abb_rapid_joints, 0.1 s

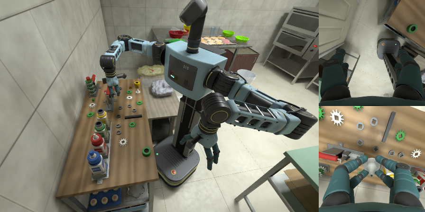R joints 88 75 -88 123 90 -91 -28, 396 -286 1050, -1 0 -100, 24 97 0, 15, tips 19 -16 129, 19 15 130, -19 15 129, -19 -16 130. L joints 103 86 -86 124 -79 104 -50, 362 340 1140, 0 0 -100, 0 -100 0, 112, tips 19 66 131, 19 -66 131, -19 -66 131, -19 66 131. Torso joints 783. Base. Camera 685 458 1628, -51 -55 -66, -76 65 5
T_ROB_R: MoveAbsJ [88.3,74.6,-88.2,122.6,89.7,-90.6,-28.1], vmax, fine, tool0;
T_ROB_R: g_MoveTo 14.9;
T_ROB_R: Set_thumb [19.3,-15.8,129.4];
T_ROB_R: Set_index [18.6,15.2,129.6];
T_ROB_R: Set_middle [-18.6,14.8,129.5];
T_ROB_R: Set_ring [-18.6,-15.8,129.7];
T_ROB_L: MoveAbsJ [103.1,85.9,-85.7,124.4,-79.3,103.7,-50.1], vmax, fine, tool0;
T_ROB_L: g_MoveTo 111.7;
T_ROB_L: Set_thumb [18.6,66.1,131.0];
T_ROB_L: Set_index [18.6,-66.1,131.0];
T_ROB_L: Set_middle [-18.6,-66.1,131.0];
T_ROB_L: Set_ring [-18.6,66.1,131.0];
Set_torso [783.0];
Set_base [0.0,0.0,0.0];

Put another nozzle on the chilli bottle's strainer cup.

T_ROB_R: MoveAbsJ [90.7,59.0,-89.2,110.7,90.8,-91.0,-30.4], vmax, fine, tool0;
T_ROB_R: g_MoveTo 0.0;
T_ROB_R: Set_thumb [18.6,-2.7,124.4];
T_ROB_R: Set_index [18.6,-4.7,120.9];
T_ROB_R: Set_middle [-18.6,-4.3,121.0];
T_ROB_R: Set_ring [-18.6,5.9,120.1];
T_ROB_L: MoveAbsJ [103.0,85.9,-85.5,124.4,-79.2,103.8,-50.2], vmax, fine, tool0;
Set_torso [781.9];
Set_base [0.0,0.2,0.0];
